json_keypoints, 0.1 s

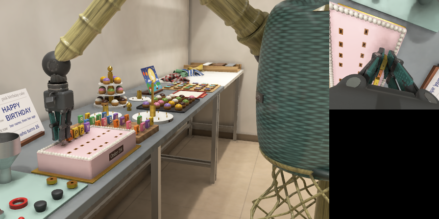R 825 -105 107, 1 0 -100, 92 -40 1, 11. Base. Camera 542 973 447, -5 -97 -23, -100 6 0
{"arm": {"points": [824.7, -105.1, 227.0, 811.2, -99.2, 106.9, 839.8, -111.6, 107.1]}, "base": [0.0, 0.0, 0.000]}

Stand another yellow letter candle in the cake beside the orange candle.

{"arm": {"points": [824.6, -105.1, 216.7, 816.3, -101.5, 96.6, 835.0, -109.6, 96.8]}, "base": [0.2, 0.0, 0.000]}
